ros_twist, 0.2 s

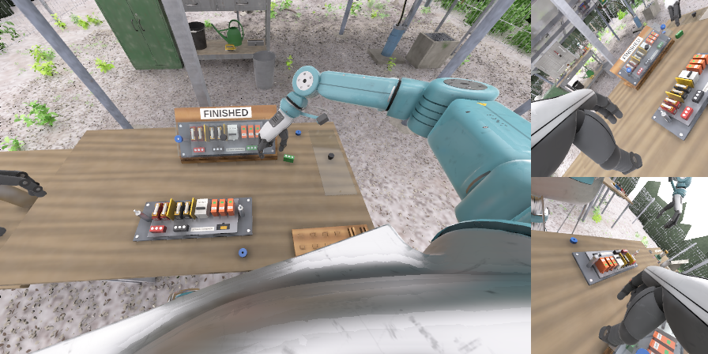R 471 -159 148, 1 1 -100, -14 99 1, 35, tips 15 12 124, 15 81 125, 6 44 74. L 388 400 264, 1 0 -100, -87 50 -1, 66, tips 15 -6 124, 21 -88 125, 4 -87 125. Base. Head -18 57. Camera 110 -22 589, 52 -17 -84, -31 -95 0

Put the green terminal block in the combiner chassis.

right_twist: {linear: {x: 0.126, y: -0.229, z: -0.059}, angular: {x: -0.01, y: 0.05, z: -1.55}}
right_gripper: {position: 0.036}
right_thumb: {thumb_x: 0.000, thumb_y: 0.000, thumb_z: 0.000}
right_index: {index_x: 0.000, index_y: 0.000, index_z: 0.000}
right_middle: {middle_x: 0.000, middle_y: 0.000, middle_z: 0.000}
left_twist: {linear: {x: 0.000, y: 0.000, z: 0.000}, angular: {x: 0.00, y: 0.00, z: 0.00}}
left_gripper: {position: 0.066}
left_thumb: {thumb_x: 0.000, thumb_y: 0.000, thumb_z: 0.000}
left_index: {index_x: 0.000, index_y: 0.000, index_z: 0.000}
left_middle: {middle_x: 0.000, middle_y: 0.000, middle_z: 0.000}
cmd_vel: {linear: {x: 0.000, y: 0.000}, angular: {z: 0.00}}
head: {pan: 0.00, tilt: 0.00}
